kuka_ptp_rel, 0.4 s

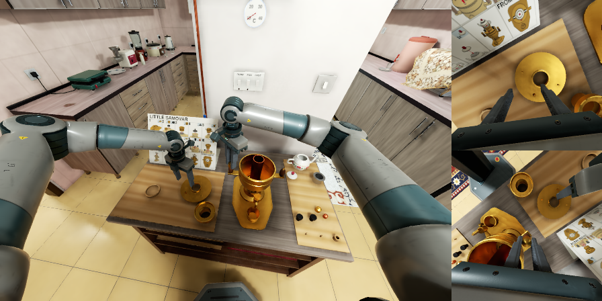R joints 79 21 -78 99 -100 99 132, 591 -44 1014, 0 0 -100, 82 57 0, 24. L joints 90 32 -116 96 -94 64 -146, 612 185 872, 0 0 -100, -51 -86 0, 74. Torso joints 785. Camera 140 -2 1516, 73 -3 -68, -4 -100 0

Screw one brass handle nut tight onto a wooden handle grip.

R: PTP_REL {A1 -0.83, A2 -0.22, A3 1.22, A4 -0.36, A5 -0.37, A6 0.97, A7 17.76}
R: GRIP(33.8)
